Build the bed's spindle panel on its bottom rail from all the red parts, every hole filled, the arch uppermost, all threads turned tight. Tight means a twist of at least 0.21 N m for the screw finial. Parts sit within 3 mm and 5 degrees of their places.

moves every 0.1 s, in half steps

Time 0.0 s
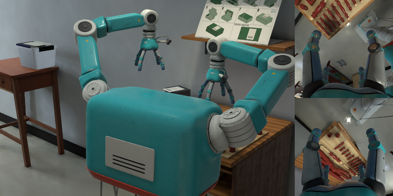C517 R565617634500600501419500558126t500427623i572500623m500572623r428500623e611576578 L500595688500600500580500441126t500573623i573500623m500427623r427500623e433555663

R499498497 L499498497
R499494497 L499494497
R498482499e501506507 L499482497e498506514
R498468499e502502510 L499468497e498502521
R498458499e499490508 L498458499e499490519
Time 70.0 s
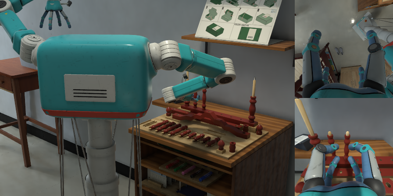C517 R558643742566519573543570443037t500475623i525500623m500525623r475500623e581599674 L384557753500600500599500487126t500573623i573500623m500427623r427500623e336537710

R454508481472500525500e497490512
R453508483472500525500i501500500
R454508481472500525500
R454506481472500525500
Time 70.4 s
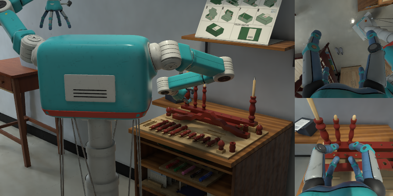C517 R548646738559546566530563429038t500474623i526500623m500526623r475500623e580598677 L384557754500600500599500487126t500573623i573500623m500427623r427500623e336537710

R454506481472500525500
R453508483472500525500
R455508483472500525500
R456508482472500525500
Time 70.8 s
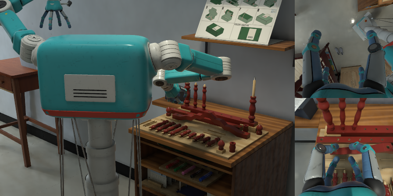C517 R539648734550566556521554418038t500474623i526500623m500526623r475500623e579598679 L384557754500600500599500487126t500573623i573500623m500427623r427500623e336537710

R456510482474500526500
R456510482472500525500
R458512482472500525500
R461512484472500525500
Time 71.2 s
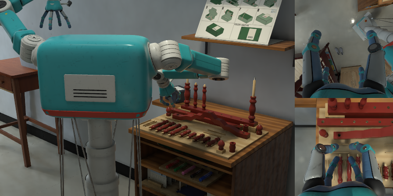C517 R528652730533586538511537408038t500474623i526500623m500526623r475500623e577598681 L384557754500600500599500487126t500573623i573500623m500427623r427500623e336537710

R465516485472500525500
R469520487472500525500
R474526489472500525500
R481530494472500525500
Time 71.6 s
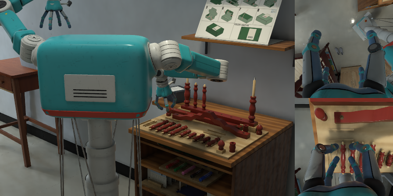C517 R521657727515597518506518402038t500474623i526500623m500526623r475500623e576600681 L384557754500600500599500487126t500573623i573500623m500427623r427500623e336537710

R490534498474500526500
R498538499477500523500
R501532498482500516500
R501522498486500512500
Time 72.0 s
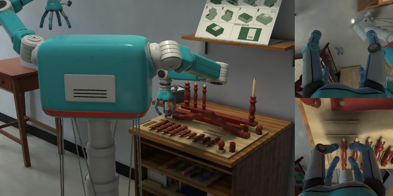C517 R520665727500600503505503400038t500474623i526500623m500526623r475500623e576603680 L384557754500600500599500487126t500573623i573500623m500427623r427500623e336537710

R501510498
hold
hold
R501512498
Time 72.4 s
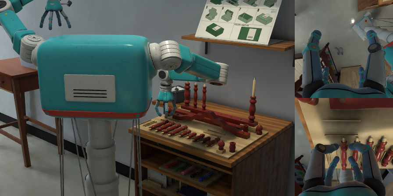C517 R520666727499600501505501400038t500474623i526500623m500526623r475500623e576603680 L384557754500600500599500487126t500573623i573500623m500427623r427500623e336537710

R503528499
R501534498
R500530500
R500526500
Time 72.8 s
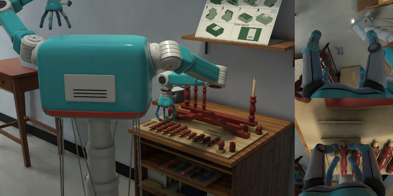C517 R520673727499600501505501400038t500474623i526500623m500526623r475500623e574607679 L384557754500600500599500487126t500573623i573500623m500427623r427500623e336537710

R499520497
R499510497
R501502498
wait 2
Rt500505500i495500500m500495500r504500501
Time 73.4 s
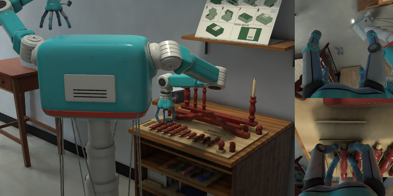C517 R520676727499600501505501400038t500474623i526500623m500526623r475500623e574608679 L384557753500600500599500487126t500573623i573500623m500427623r427500623e336537710

hold
Rt500505500i495500500m500494500
Rt500505500i494500500m500499499r506500500
R503502499t500505500i494500500r506500500
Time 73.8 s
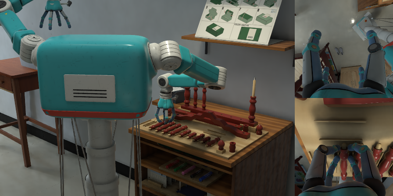C517 R520676727498600501505501400031t500480623i521500624m500524624r477500624e574608679 L384557753500600500599500487126t500573623i573500623m500427623r427500623e336537710

Rt500499500i499500500r506500500
Rt500502499i496500498m500496499r503500499
Rt500507497i488500495m500489497r510500496
Rt500513495i481500491m500482493r516500492
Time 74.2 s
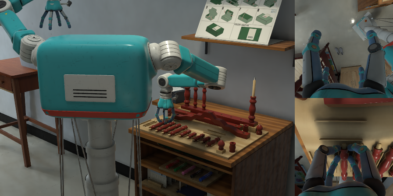C517 R520676727498600501505501400028t500481623i521500624m500522623r479500623e574608679 L384557753500600500599500487126t500573623i573500623m500427623r427500623e336537710

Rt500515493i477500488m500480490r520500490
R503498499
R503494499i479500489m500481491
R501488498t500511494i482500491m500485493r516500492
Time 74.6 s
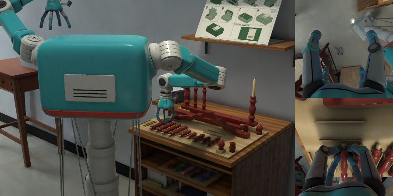C517 R520676727499600501505501400025t500482623i519500623m500521622r480500623e574608679 L384557754500600500599500487126t500573623i573500623m500427623r427500623e336537710

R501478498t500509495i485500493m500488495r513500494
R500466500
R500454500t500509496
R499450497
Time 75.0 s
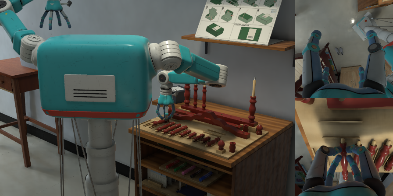C517 R520671727499600501505501400020t500485621i515500622m500518621r483500621e575605679 L384557754500600500599500487126t500573623i573500623m500427623r427500623e336537710

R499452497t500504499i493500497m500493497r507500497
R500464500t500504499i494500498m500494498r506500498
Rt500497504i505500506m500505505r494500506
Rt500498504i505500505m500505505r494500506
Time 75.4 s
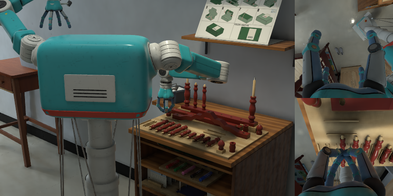C517 R520662727499600501505501400006t500490620i506500619m500510619r493500618e576601680 L384557754500600500599500487126t500573623i573500623m500427623r427500623e336537710

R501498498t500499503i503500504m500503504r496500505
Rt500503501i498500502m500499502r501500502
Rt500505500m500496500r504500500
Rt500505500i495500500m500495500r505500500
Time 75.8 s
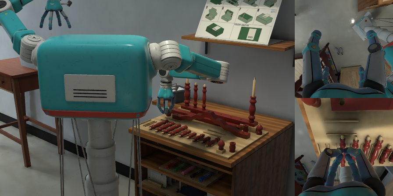C517 R520662727499600501505501400008t500491623i508500624m500512623r489500623e576601680 L384557754500600500599500487126t500573623i573500623m500427623r427500623e336537710

Rt500502500i498500500m500499500r502500500
R500504500t500488500i512500499m500509500r490500500
R498510499t500485499i518500499m500516500r483500499
R499514497t500484499m500514500
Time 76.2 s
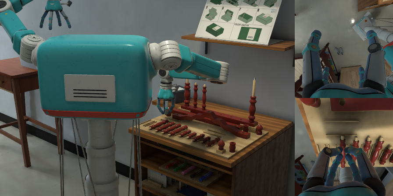C517 R520663727499600501505501400013t500487624i511500623m500514623r488500623e576602680 L384557754500600500599500487126t500573623i573500623m500427623r427500623e336537710

R499514497
R501510498t500495500
hold
hold
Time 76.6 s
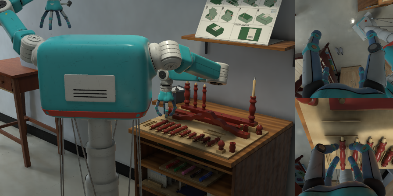C517 R520666727499600501505501400037t500475623i525500623m500525623r475500623e576603680 L384557754500600500599500487126t500573623i573500623m500427623r427500623e336537710

hold
R498512504
R499526508
R500532506500498500500
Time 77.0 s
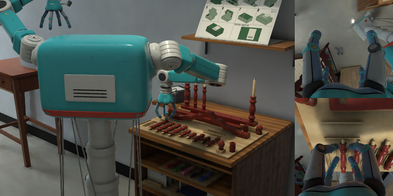C517 R520669728499600501505501400038t500474623i525500623m500525623r474500623e575605680 L384557754500600500599500487126t500573623i573500623m500427623r427500623e336537710

R500528504
R500524500
R501520498
R499512497
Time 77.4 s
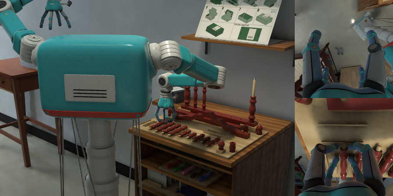C517 R520676729499600501506501400038t500474623i525500623m500525623r474500623e573607680 L384557754500600500599500487126t500573623i573500623m500427623r427500623e336537710

hold
hold
Rt500505500i495500500m500496500r504500500
hold
Rt500505500i495500500
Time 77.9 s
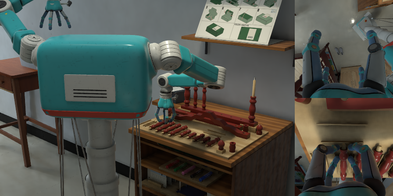C517 R520676729499600501506501400032t500478623i522500623m500523623r476500623e573608680 L384557753500600500599500487126t500573623i573500623m500427623r427500623e336537710

Rt500505500i494500500m500496500r499500500
Rt500505500i494500500m500496500r499500500
Rt500501500i498500499m500499500r502500500
Rt500505497i491500495m500492497r509500497
Rt500511494i484500491m500484493r517500493
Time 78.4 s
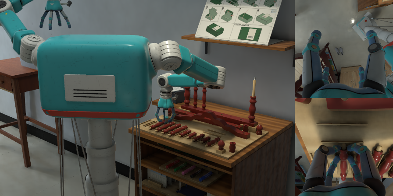C517 R520676729499600501506501400029t500480624i520500623m500522623r477500623e573608680 L384557753500600500599500487126t500573623i573500623m500427623r427500623e336537710

Rt500514493i480500490m500480491r519500491
Rm500482492
R500496500r517500492
R500492500t500508496i488500494m500489495r511500495
R500486500
R501478498
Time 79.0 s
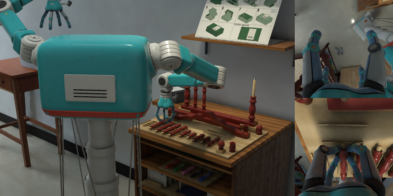C517 R520675729499600501506501400026t500481623i519500623m500520622r479500622e573607680 L384557754500600500599500487126t500573623i573500623m500427623r427500623e336537710

R501466498
R501454498
R500450500
R498452499
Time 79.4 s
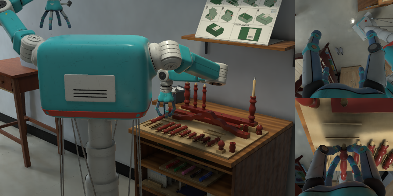C517 R520668729499600501506501400026t500481622i519500622m500520622r479500622e575603681 L384557754500600500599500487126t500573623i573500623m500427623r427500623e336537710

R501464498
R501482498
hold
hold
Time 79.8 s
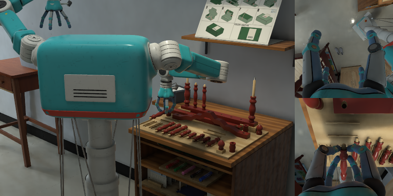C517 R520662729499600501506501400026t500481622i519500622m500520622r479500622e576601681 L384557754500600500599500487126t500573623i573500623m500427623r427500623e336537710

R510490502507500494500
R524480506514500488500
R537472509520500484500
R547466511524500480500
